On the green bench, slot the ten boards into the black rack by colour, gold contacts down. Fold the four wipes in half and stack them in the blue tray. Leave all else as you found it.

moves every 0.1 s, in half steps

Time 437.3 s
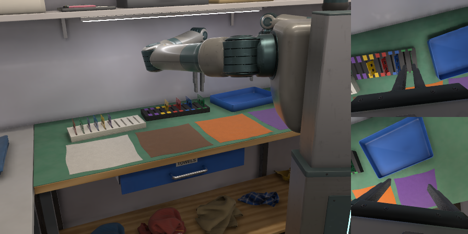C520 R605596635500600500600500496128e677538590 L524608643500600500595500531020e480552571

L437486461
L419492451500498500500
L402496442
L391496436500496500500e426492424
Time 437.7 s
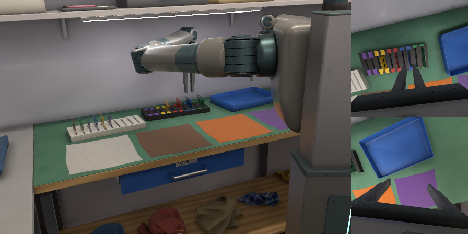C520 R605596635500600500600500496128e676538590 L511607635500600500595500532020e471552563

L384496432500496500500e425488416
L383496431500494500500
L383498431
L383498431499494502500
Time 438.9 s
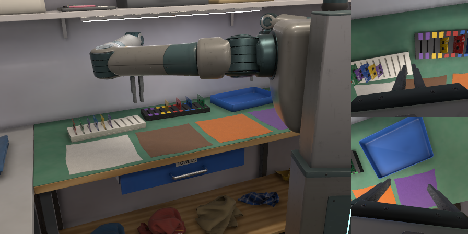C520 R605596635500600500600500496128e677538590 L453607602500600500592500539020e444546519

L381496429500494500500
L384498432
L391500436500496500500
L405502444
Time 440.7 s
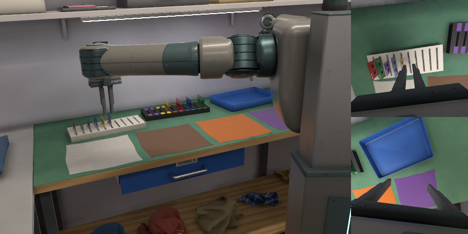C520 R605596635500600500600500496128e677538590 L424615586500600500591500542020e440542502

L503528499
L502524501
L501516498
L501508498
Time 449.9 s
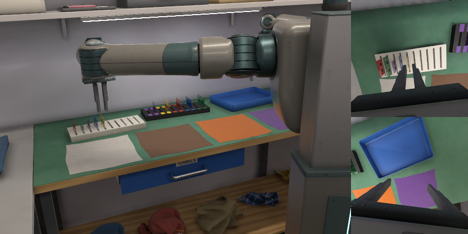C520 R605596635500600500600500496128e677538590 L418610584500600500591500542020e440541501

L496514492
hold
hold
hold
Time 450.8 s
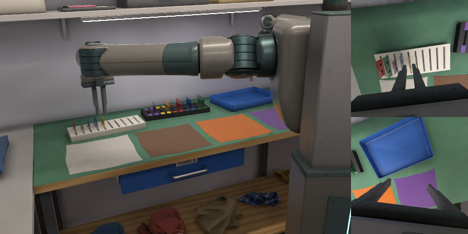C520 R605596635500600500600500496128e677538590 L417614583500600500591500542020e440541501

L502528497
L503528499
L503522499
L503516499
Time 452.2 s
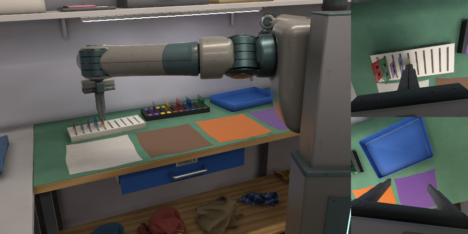C520 R605596635500600500600500496128e677538590 L417620583500600500591500542001e440542501

L502486497
L501472498
L501460498
L503444499
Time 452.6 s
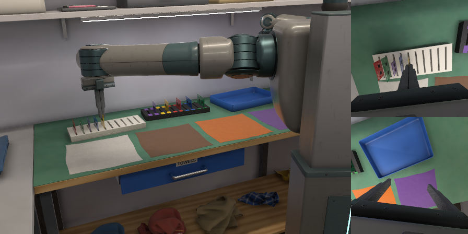C520 R605596635500600500600500496128e677538590 L417615583500600500591500542001e440542501

L506432499
L512430504
L518436510
L529448518
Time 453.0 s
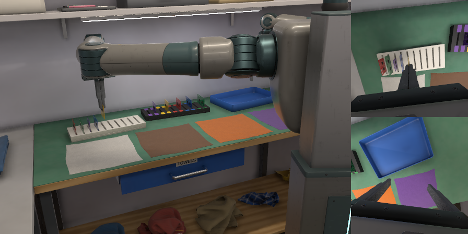C520 R605596635500600500600500496128e677538590 L419605584500600500591500542001e440541501

L539460527
L554474538500502500500
L567484547500504500500
L580492556500506500500e510510556
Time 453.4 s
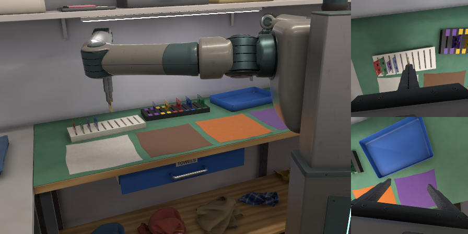C520 R605596635500600500600500496128e677538590 L426601590500600500591500541001e441542506

L592496564500506500500e513510562
L599496571500508500500
L606496576501508498500
L609496578501508498500
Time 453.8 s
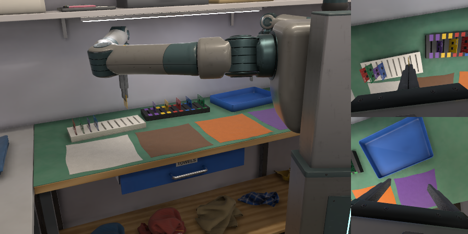C520 R605596635500600500600500496128e677538590 L443601603500600500593500537001e443544516

L610498576501506498500
L607498577500506500500
L606496576502506501500
L599496571502508501500
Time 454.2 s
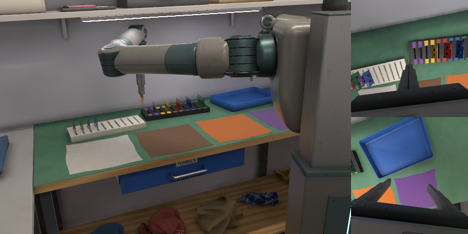C520 R605596635500600500600500496128e677538590 L460601616500600500594500534001e448546530

L592496564e540506579
L579498555500506500500
L566500546
L553506537
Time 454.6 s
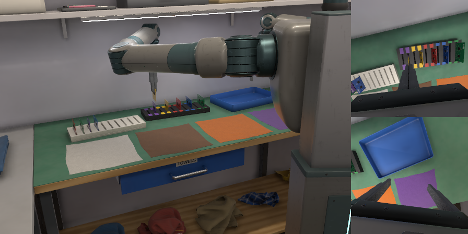C520 R605596635500600500600500496128e677538590 L473601625500600500595500531001e454547542

L541516526
L527530517
L518542510
L509548504
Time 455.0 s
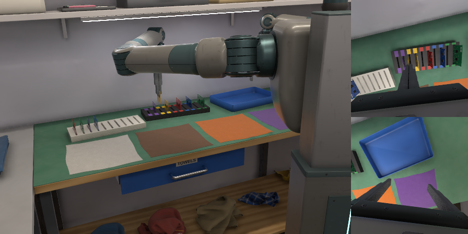C520 R605596635500600500600500496128e677538590 L477607628500600500595500531001e457549546

L506546502
L502536497
L502524497
L502512497
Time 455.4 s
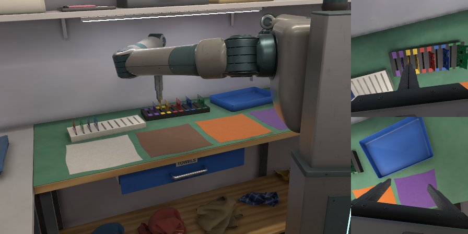C520 R605596635500600500600500496128e677538590 L477613628500600500595500531001e457552546

L501504498
hold
hold
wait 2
L504502498
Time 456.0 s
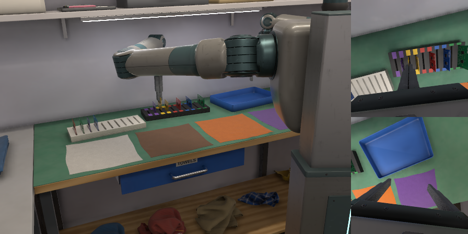C520 R605596635500600500600500496128e677538590 L477613629500600500595500531001e457552546

L505506496
L505510496
L502510497
L502512497
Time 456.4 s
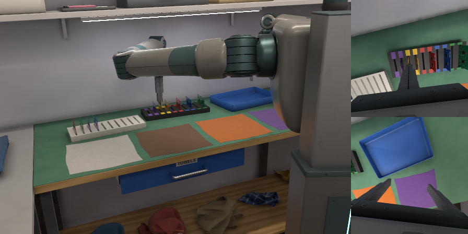C520 R605596635500600500600500496128e677538590 L478615628500600500595500531001e457553545

L501512498
L502512497
L501512498
L502512497
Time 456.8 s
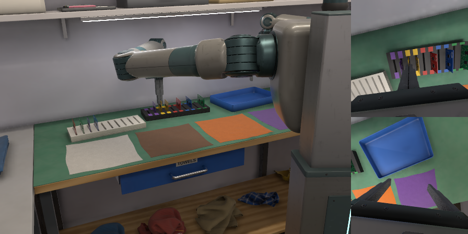C520 R605596635500600500600500496128e677538590 L477618628500600500595500531001e457554545

L501512498
L501510498
L501510498
L502512497
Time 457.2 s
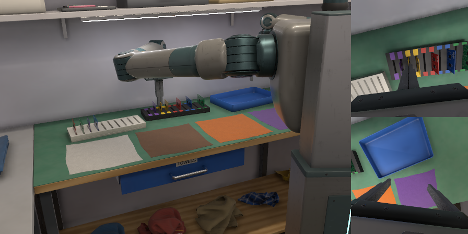C520 R605596635500600500600500496128e677538590 L477620628500600500595500531001e457555545

L502514497
L501498498
hold
hold
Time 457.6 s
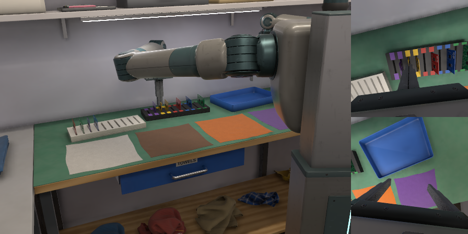C520 R605596635500600500600500496128e676538590 L477620628500600500595500531001e457555546

hold
hold
hold
L502498497500500500519
hold
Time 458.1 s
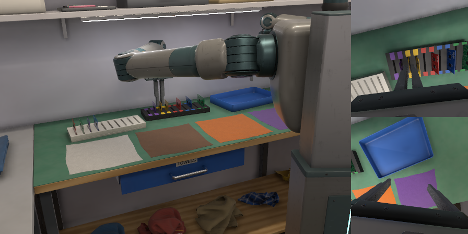C520 R605596635500600500600500496128e677538590 L477620628500600500595500531012e457555545

hold
hold
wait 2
L501488498
L501478498
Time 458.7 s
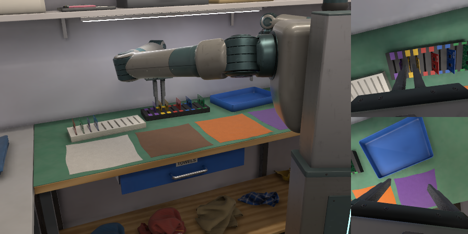C520 R605596635500600500600500496128e677538590 L477619628500600500595500531020e457555545

L501460498
L501446496
L496442492
L489446488
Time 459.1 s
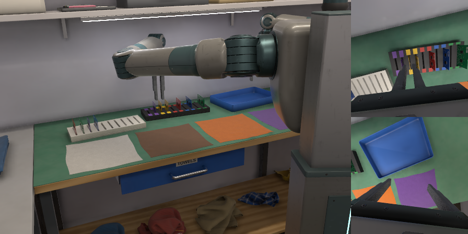C520 R605596635500600500600500496128e677538590 L477611628500600500595500531020e457552545

L476460478
L462472471
L445484457500498500500
L428492445500496500500
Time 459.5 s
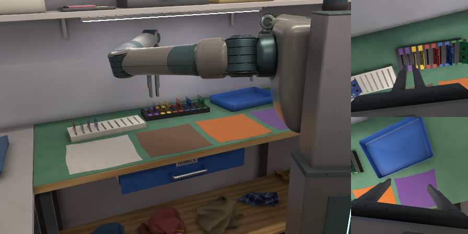C520 R605596635500600500600500496128e677538590 L470607623500600500595500531020e454550541

L413496432500494500500
L402496424500494500500
L395496420500494500500
L392496420500494500500
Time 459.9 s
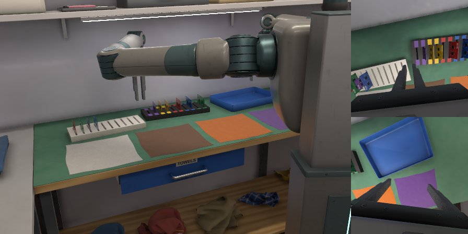C520 R605596635500600500600500496128e677538590 L454607611500600500594500534020e447548528

L392496420500492500500
L391498419500492500500
L391496419502492501500
L392498417501494503500
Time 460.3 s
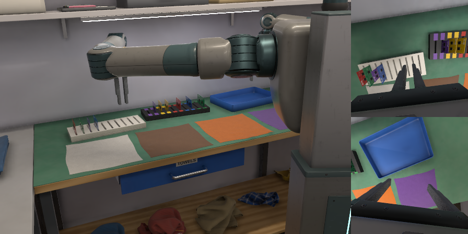C520 R605596635500600500600500496128e677538590 L436607599500600500592499538020e443545515

L393496419499494502500
L395498420499494502500
L402500427500494500500
L414502435
